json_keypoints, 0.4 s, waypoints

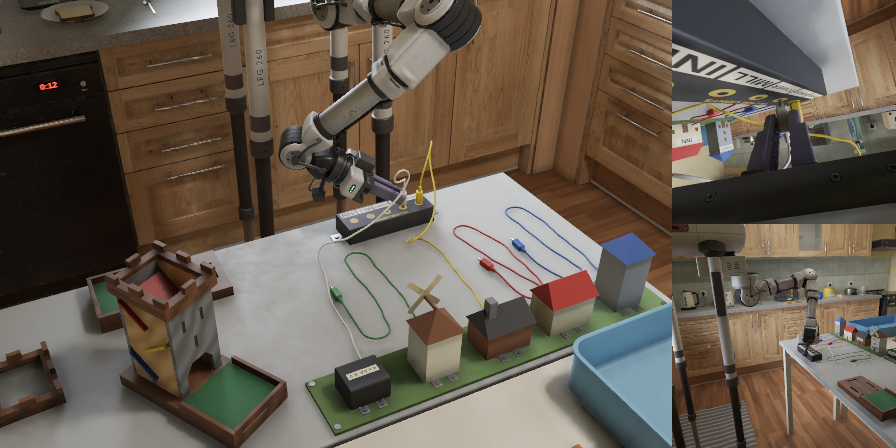R 553 -12 64, 28 81 -51, -94 33 0, 12. Base. Camera 1677 -572 843, -77 30 -56, 37 93 -2
{"arm": {"points": [519.3, -109.1, 125.4, 568.3, -16.8, 64.2, 538.2, -6.3, 64.2]}, "base": [0.0, 0.0, 0.000]}

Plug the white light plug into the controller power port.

{"arm": {"points": [519.0, -108.8, 111.9, 562.1, -15.1, 49.8, 543.2, -8.5, 49.8]}, "base": [0.0, -0.1, 0.000]}
